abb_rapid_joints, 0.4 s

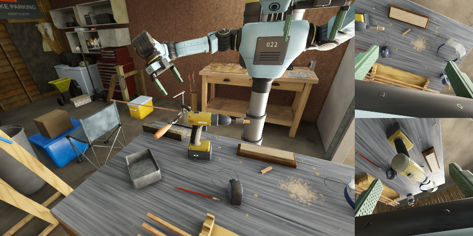R joints 66 68 -50 83 110 -99 -55, 444 -396 328, 0 53 -85, -96 25 16, 110. L joints 128 18 -98 83 -55 98 -115, 418 58 505, 0 0 -100, 0 100 0, 110. Torso joints 566. Camera 1090 -116 568, -80 -33 -50, -35 94 -6
T_ROB_R: MoveAbsJ [66.2,67.9,-49.6,83.2,110.5,-99.0,-55.2], vmax, fine, tool0;
T_ROB_R: g_MoveTo 110.0;
T_ROB_L: MoveAbsJ [127.6,18.3,-98.0,83.2,-55.1,98.5,-115.0], vmax, fine, tool0;
T_ROB_L: g_MoveTo 110.0;
Set_torso [565.5];

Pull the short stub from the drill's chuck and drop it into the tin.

T_ROB_R: MoveAbsJ [78.5,60.3,-62.0,81.0,109.2,-98.6,-65.2], vmax, fine, tool0;
